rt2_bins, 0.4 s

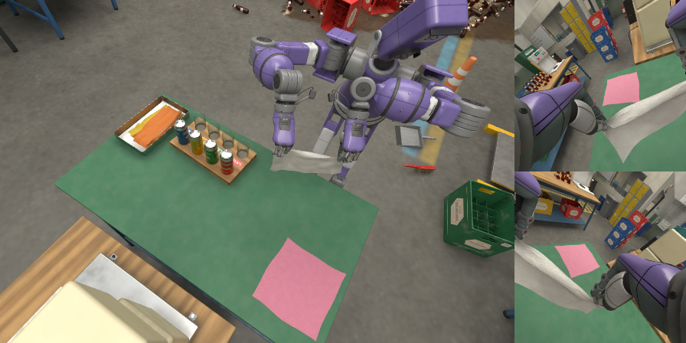R 574 -157 318, 0 0 -100, 89 46 0, 0, tips 12 37 124, 25 44 124, 3 49 126, -12 47 121. L 494 14 318, 1 1 -100, -89 -46 -1, 0, tips 14 -40 125, 18 -53 126, 3 -48 125, -13 -46 122. Base. Camera 1098 -15 1035, -49 -21 -85, -49 87 6

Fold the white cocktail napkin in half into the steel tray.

0 128 128 128 128 128 128 255 128 128 128 128 128 128 128 128 128 128 128 128 128 128 128 128 128 128 255 128 128 128 128 128 128 128 128 128 128 128 128 117 88 133
